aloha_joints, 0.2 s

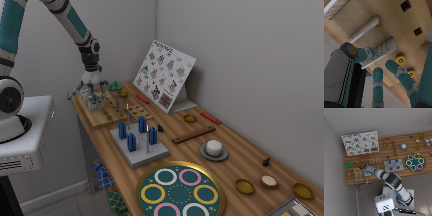R joints -58 24 116 0 40 133, 308 400 898, 0 -1 -100, 26 -96 1, 26, tips 0 -20 147, 113 -36 129, 13 17 146, -13 18 146, -113 -37 129. Torso joints 665. Base. Camera 340 -638 1416, 24 84 -49, 96 -26 3
[-1.016, 0.426, 2.024, -0.004, 0.693, 2.321, 0.17, 0.000, -0.020, 0.147, 0.113, -0.036, 0.129, 0.013, 0.017, 0.146, -0.013, 0.018, 0.146, -0.113, -0.037, 0.129, 0.665, 0.000, 0.000, 0.000]

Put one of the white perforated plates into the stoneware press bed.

[-1.016, 0.439, 2.026, -0.003, 0.678, 2.321, 0.12, 0.000, -0.015, 0.147, 0.113, -0.036, 0.129, 0.010, 0.014, 0.146, -0.012, 0.016, 0.146, -0.113, -0.037, 0.130, 0.665, 0.000, 0.000, 0.000]
